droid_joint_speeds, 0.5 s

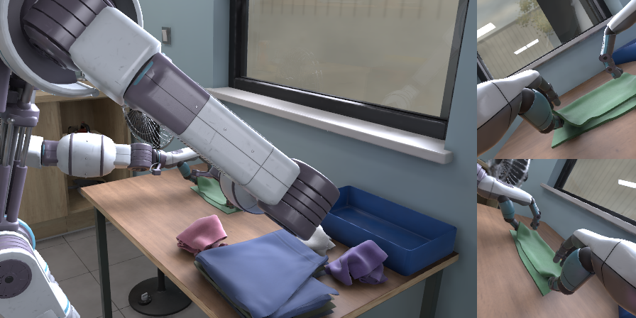R joints 60 33 -86 106 -1 -39 66, 594 114 43, 24 28 -93, 74 57 36, 38, tips 22 29 153, 30 87 154, 6 87 154. L joints 0 40 -12 109 -25 -14 64, 612 317 47, 63 -12 -77, -76 8 -64, 25, tips 21 -35 153, 30 -81 154, 6 -81 154. Torso joints 538. Base. Camera -205 -988 619, 56 77 -31, 81 -59 2

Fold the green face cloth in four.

[-0.03, 0.03, 0.00, 0.05, -0.02, -0.01, 0.00, 0.69, 0.000, 0.000, 0.000, 0.000, 0.000, 0.000, 0.000, 0.000, 0.000, -0.14, 0.00, 0.07, 0.08, -0.09, 0.02, 0.07, 0.79, 0.000, 0.000, 0.000, 0.000, 0.000, 0.000, 0.000, 0.000, 0.000, 0.002, 0.000, 0.000, 0.000]
